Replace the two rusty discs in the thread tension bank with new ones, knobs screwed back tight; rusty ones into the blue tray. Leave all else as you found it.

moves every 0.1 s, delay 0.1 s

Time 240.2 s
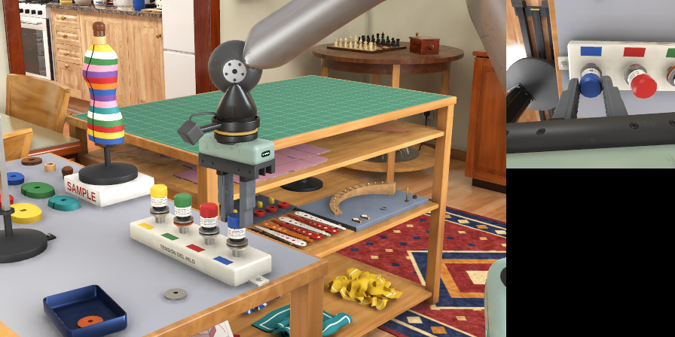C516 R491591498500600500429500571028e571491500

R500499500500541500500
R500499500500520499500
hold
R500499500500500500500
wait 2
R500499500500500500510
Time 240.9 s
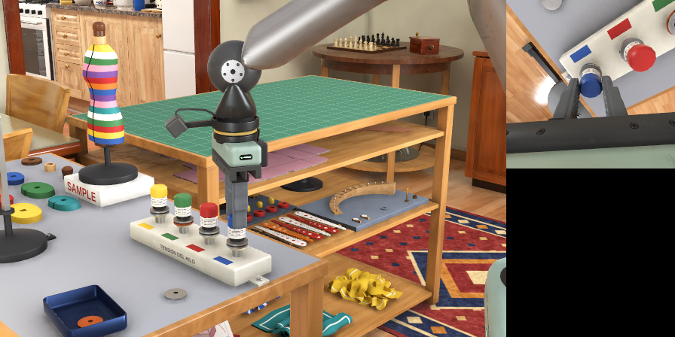C516 R491591498500600500470500595028e571491497

R500499500500500500509
hold
hold
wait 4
R500500500500489500500
R500500500500469500500
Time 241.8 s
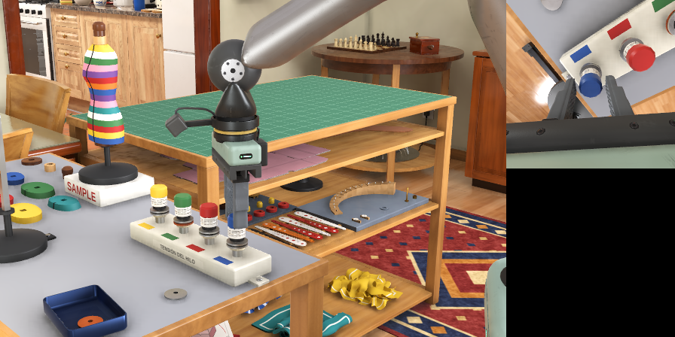C516 R490591498500600500470500595037e571491497

R500500500500455500500
R500500500500452500500
R500500500500452500500
R500500500500452500500
R500500500500451500500
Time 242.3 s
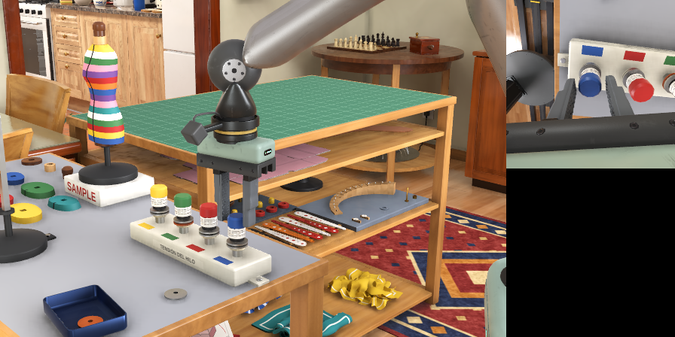C516 R490591498500600500411500546037e571491500

R500501500500451500500
R500501500500452500500
R500500500500452500500e499501512
R500499500500452500500
R500500501500452500500
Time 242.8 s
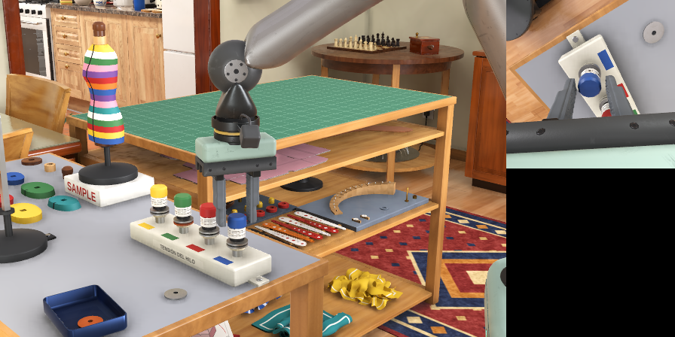C516 R490591498500600500410500456037e571491505

R500500500500451500500
R500500500500452499500
R500500500500463499500
R500500500500482500500
hold
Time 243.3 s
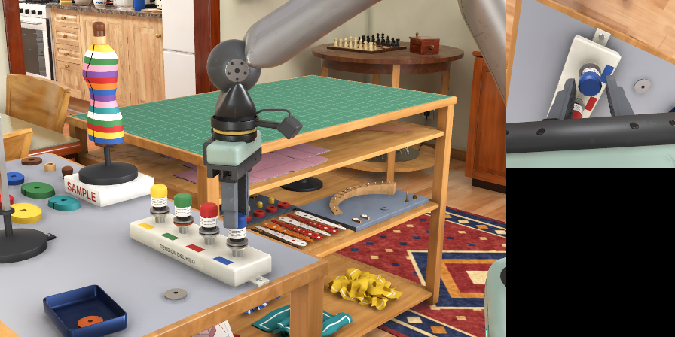C516 R490591498500600500475500403037e570492510

hold
R500500500500501500463
hold
hold
hold
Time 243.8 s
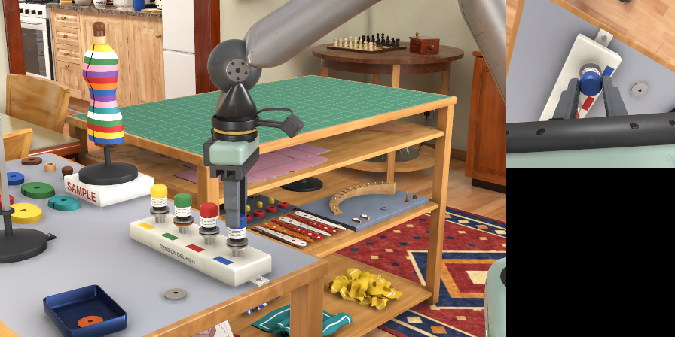C516 R490591498500600500479500402028e571492510

R500500500500511500500
R500500500500532500500
R500500500500546500500
R500500499500550500500
R500500499500551500500
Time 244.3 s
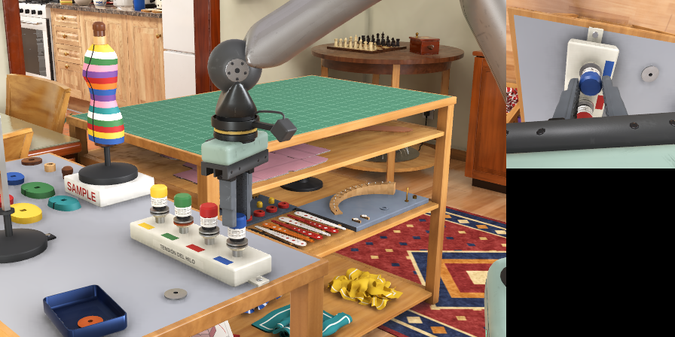C516 R490591498500600500441500419027e571491508

R500500499500551500500
R500500499500550500500
R500500499500550500500
R499500499500550500500
R499500499500550500500
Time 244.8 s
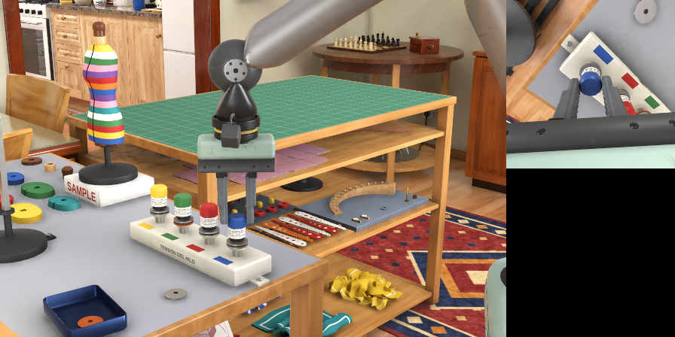C516 R491591498500600500400500504027e571491502

R499500499500548500500
R499500499500544500500
R499500499500539500500e500500497
R499500499500534500500
R498500499500529500500
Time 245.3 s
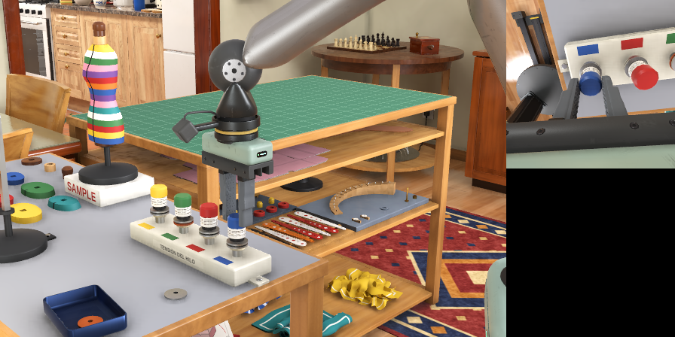C516 R491591498500600500438500579027e571491499

R498500499500524501500
R499500500500516501500
R500500500500507500500
hold
hold
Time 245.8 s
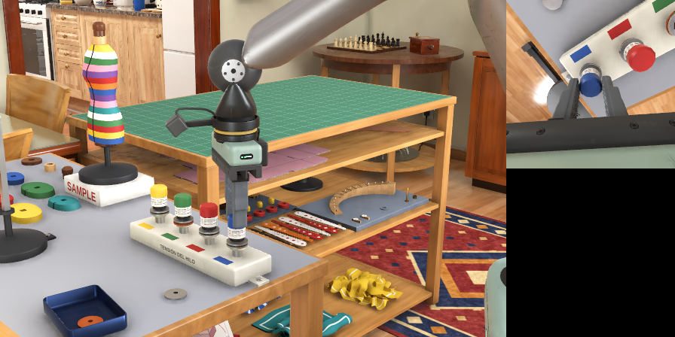C516 R490591498500600500469500595028e571491497

hold
R500500500500501500512
hold
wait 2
R500499500
R500492500
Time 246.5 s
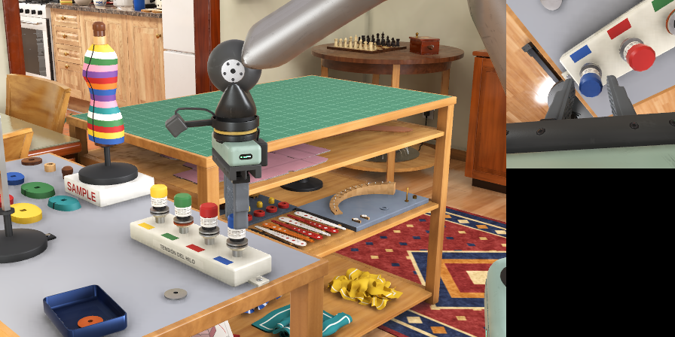C516 R491591498500600500470500595040e571491497

R499484501500501500500
R494479507500503500500
R486480515500505500500
R476489526500509500500
R468500534500512500500
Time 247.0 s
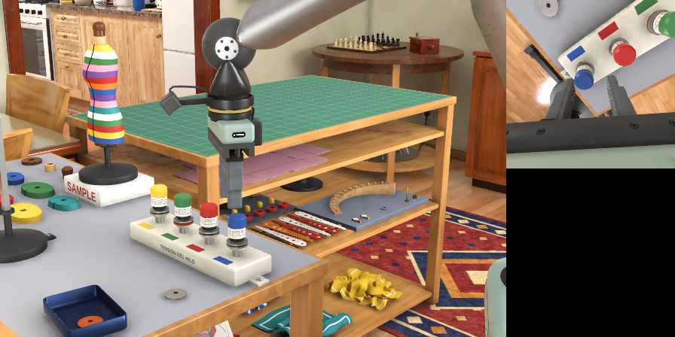C516 R487583501500600500474500597040e572491498

R464505538500514500500
R465505536500514500500
R473509528500511500500
R483514518500507501500
R492516509500503501500
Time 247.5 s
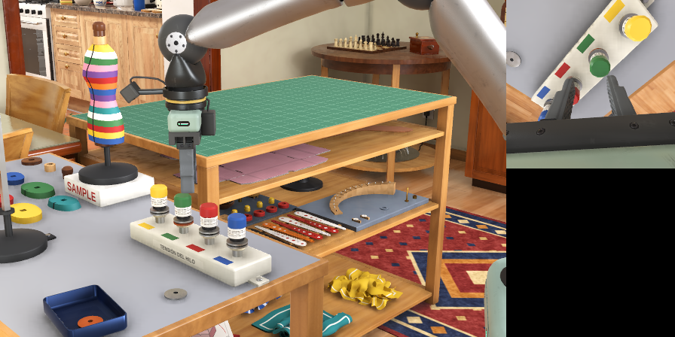C516 R470585519501600500498500600040e555501503

R497515502
R499510500
R500504500
hold
hold
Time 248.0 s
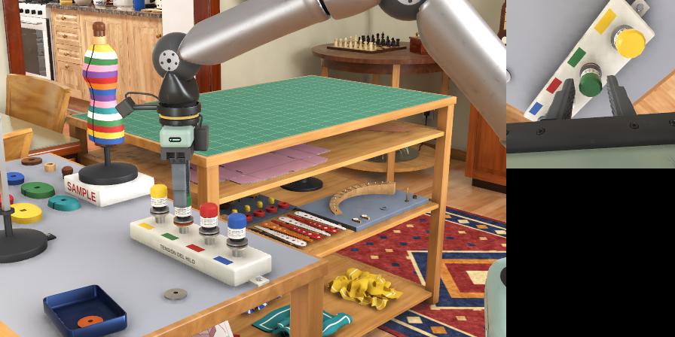C516 R467591522500600500501500600040e551504504

R500500499500500500460
hold
hold
hold
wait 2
R500500500500477500500
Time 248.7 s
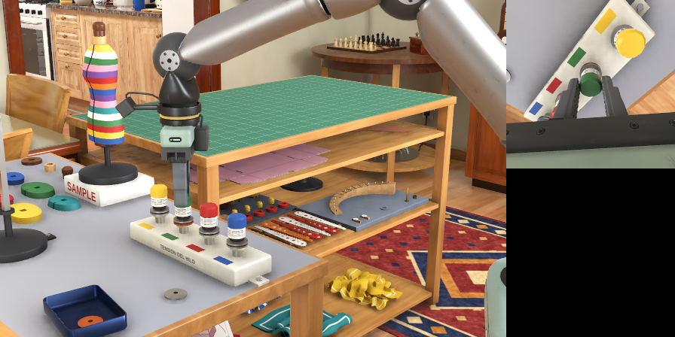C516 R467591521500600500501500600028e551504504

R500500500500453500500
R500500500500446500500e503499515
R500500500500446500500
R500500500500446500500
R500500500500446500500
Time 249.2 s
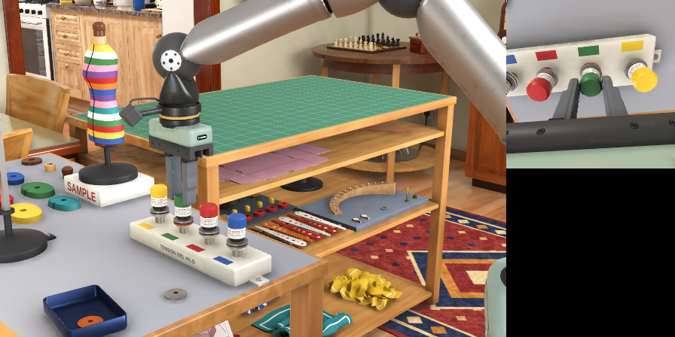C516 R467591521500600500424500565028e552504509

R500500500500445500500
R500500500500445500500
R500500500500446500500
R500500500500446500500
R499500500500446500500e502503516
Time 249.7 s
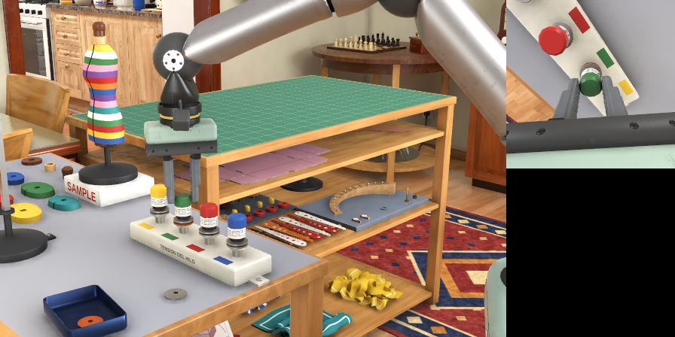C516 R467591521500600500406500466028e553504515

R499501500500446500500
R499501500500446500500
R499501500500446500500
R499501500500445500500
R499501500500445500500
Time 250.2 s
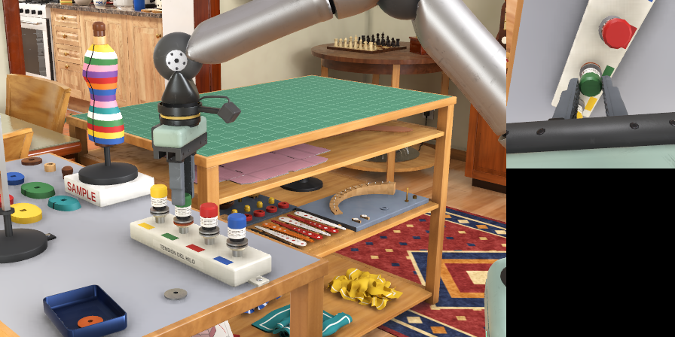C516 R468591521500600500482500402028e554505523

R499501500500446500500
R499501500500446500500e500507516
R499501500500446500500
R499501499500446500500
R499501499500446500500
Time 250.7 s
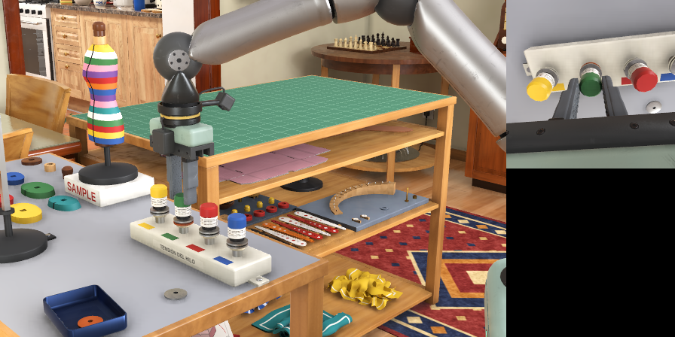C516 R468591522500600500576500435028e554508531

R499501499500446500500
R499501499500446500500
R499501499500445500500e499510517
R500501499500445500500
R500501499499446499500
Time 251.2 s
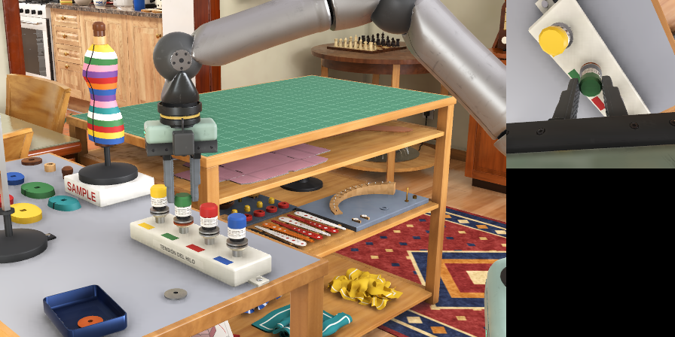C516 R467591522500600501594500534028e554512538

R500501499500446499500
R500501499500446500500
R500501499500446500500e498514515
R500501499500449500500
R500501500500469500500
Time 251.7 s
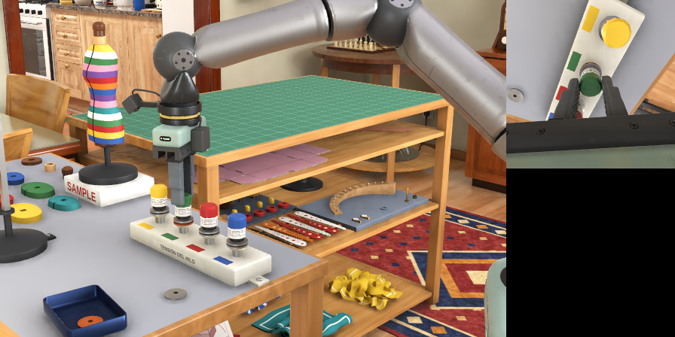C516 R467591522500600500519500598028e553518546

R500501500500490500500
hold
hold
R500501500500500500510
R500501500500500500509
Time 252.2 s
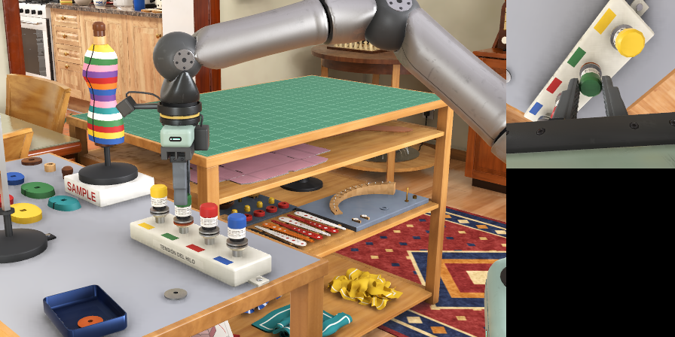C516 R467591521500600500501500600029e553520548

hold
hold
R500500500500512500500
R500500500500535500500
R500500499500550500500
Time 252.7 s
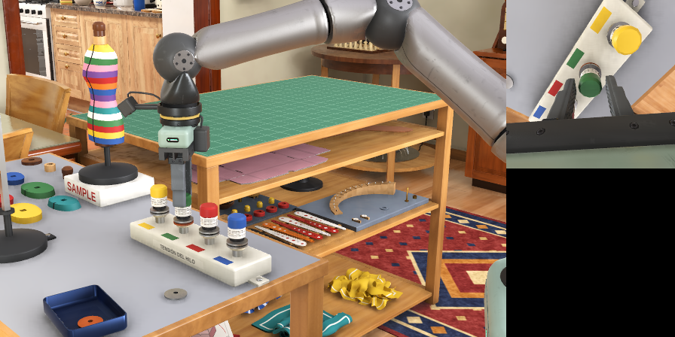C516 R467591522500600500516500599037e553520548

R500499499500554500500
R500500500500554500500
R500500500500554500500e501492489
R500500500500554500500
R500500501500554500500
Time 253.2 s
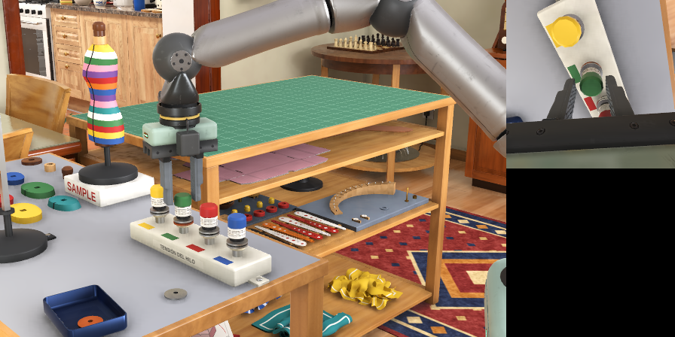C516 R467591521500600500593500537037e554514540

R500499500500554500500
R500500500500554500500
R500500500500554500500
R500500500500554500500
R500500500500554500500e499495489
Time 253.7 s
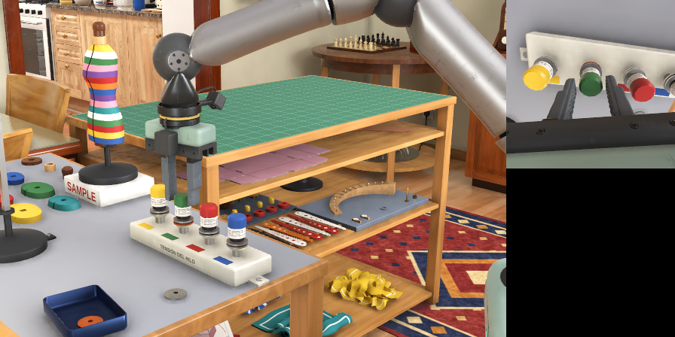C516 R467591521500600500578500438037e554509532

R500500500500554500500
R500500500500554500500
R500499499500554500500
R500500500500554500500
R500500500500554500500
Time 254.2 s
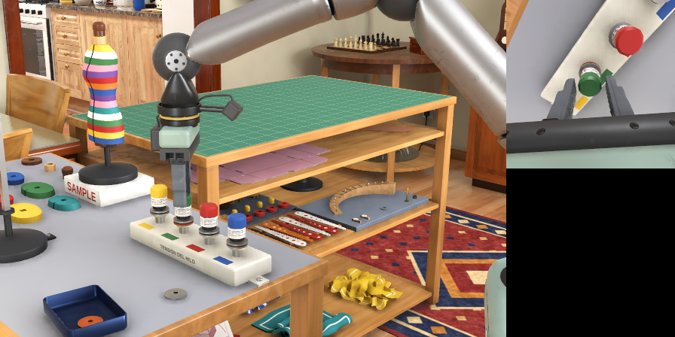C516 R467591521500600500485500401037e554506525

R500500500500554500500
R500500500500555500500
R500500500500555500500e499498491
R500500500500554500500
R500500501500554500500
